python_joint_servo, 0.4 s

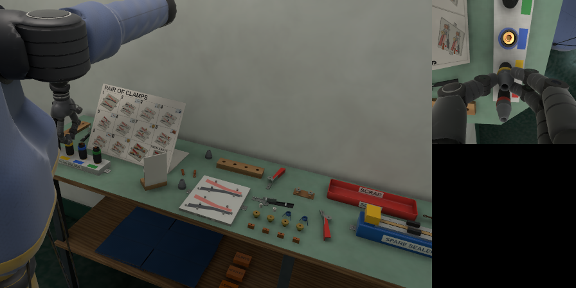R joints 91 28 -116 110 -65 -8 21, 662 -85 105, 1 1 -100, -86 52 -1, 18, tips 0 -21 175, 15 20 177, -15 20 177. Torso joints 841. Base. Camera -735 -443 863, 85 -16 -49, -16 -99 6
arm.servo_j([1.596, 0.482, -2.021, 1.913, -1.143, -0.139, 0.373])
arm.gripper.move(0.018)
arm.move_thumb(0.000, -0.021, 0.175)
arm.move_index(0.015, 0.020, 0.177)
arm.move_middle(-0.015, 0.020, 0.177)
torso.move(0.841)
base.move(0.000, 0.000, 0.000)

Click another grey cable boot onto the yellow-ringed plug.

arm.servo_j([1.582, 0.472, -2.043, 1.892, -1.117, -0.143, 0.360])
arm.gripper.move(0.003)
arm.move_thumb(0.000, 0.014, 0.157)
arm.move_index(0.015, -0.007, 0.165)
arm.move_middle(-0.015, -0.007, 0.165)
torso.move(0.838)
